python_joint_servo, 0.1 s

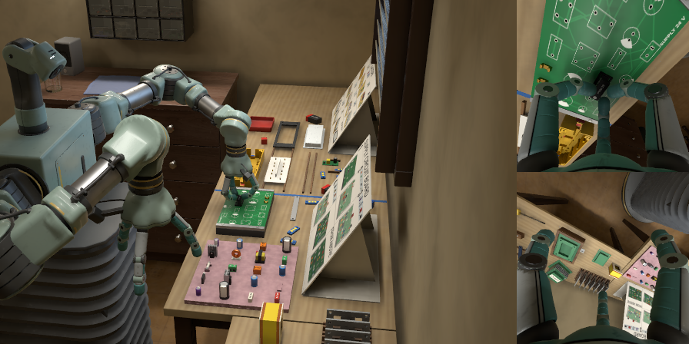R joints 118 60 -85 112 -123 146 89, 385 -318 318, 0 0 -100, 0 100 0, 142, tips 0 -82 147, 71 41 147, -71 41 147. L joints 98 73 -113 110 -119 89 -110, 410 423 34, 0 0 -100, -51 -86 0, 15, tips 0 15 132, 17 -9 133, -11 -4 132. Torso joints 296. Base. Camera 708 -1236 984, -12 88 -46, 99 14 0
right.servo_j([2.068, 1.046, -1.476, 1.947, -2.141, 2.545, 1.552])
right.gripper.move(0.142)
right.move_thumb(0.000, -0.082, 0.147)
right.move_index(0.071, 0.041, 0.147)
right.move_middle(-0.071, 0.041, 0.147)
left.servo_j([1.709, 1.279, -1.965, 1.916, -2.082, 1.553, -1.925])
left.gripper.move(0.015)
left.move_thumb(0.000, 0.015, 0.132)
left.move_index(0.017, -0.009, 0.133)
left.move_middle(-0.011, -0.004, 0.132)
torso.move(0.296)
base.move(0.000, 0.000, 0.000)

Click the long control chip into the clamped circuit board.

left.gripper.move(0.000)
left.move_thumb(0.000, 0.013, 0.131)
left.move_index(0.011, -0.006, 0.130)
left.move_middle(-0.008, -0.004, 0.130)
